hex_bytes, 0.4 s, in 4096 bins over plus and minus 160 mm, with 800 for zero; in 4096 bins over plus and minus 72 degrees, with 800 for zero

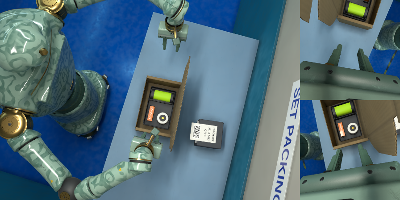R -7 1049 48, 16 89 43, 96 -5 -27, 42. L 77 1028 418, -2 95 -30, -98 3 17, 42. Base. Camera 1241, -1 98 19, 100 1 0

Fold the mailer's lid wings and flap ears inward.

64FA0C59E7E19548189EB8BF6767AE81D97B7D59EB800800800
